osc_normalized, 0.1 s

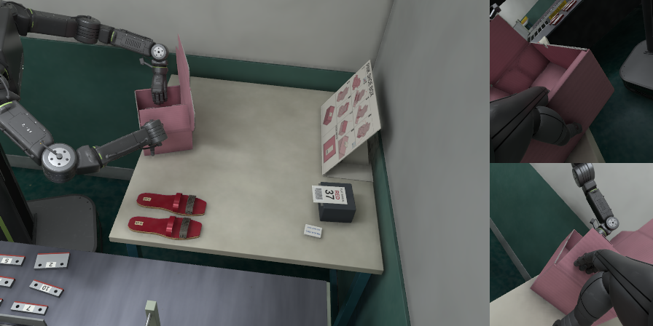R 518 -202 923, 1 21 -98, 4 98 21, 81, tips 13 -20 98, 18 96 101, 3 97 101, -10 98 97, -24 92 83. L 576 139 836, 3 8 -100, 27 96 8, 2, tips 16 -38 103, 16 -54 104, 4 -51 103, -10 -48 102, -23 -50 91. Base. Camera 477 -1431 2045, 22 67 -71, 97 -25 6

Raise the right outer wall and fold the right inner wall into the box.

[0.008, 0.018, 0.001, 0.020, -0.004, -0.002, -0.99, 0.000, 0.010, 0.004, 0.001, -0.030, 0.001, 0.000, -0.027, -0.002, 0.000, -0.018, -0.001, 0.001, -0.020, 0.012, 0.000, 0.000, 0.000, 0.000, 0.000, 0.000, 1.00, 0.000, 0.000, 0.000, 0.000, 0.000, 0.000, 0.000, 0.000, 0.000, 0.000, 0.000, 0.000, 0.000, 0.000, 0.000, 0.000, 0.000, 0.000]
